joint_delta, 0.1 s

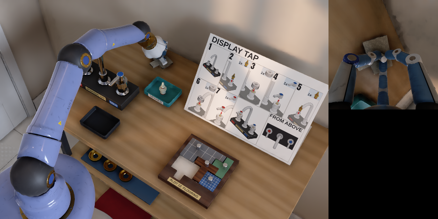R joints -18 65 -26 57 27 34 57, 793 60 27, 49 -4 -87, 38 -89 26, 10, tips 0 -13 144, 12 6 144, -12 7 144. Torso joints 489. Base. Camera -199 -572 1212, 51 32 -79, 53 -85 0

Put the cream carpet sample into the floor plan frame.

R499495500505500499499490t500510494i485492490m515492491 B500500500
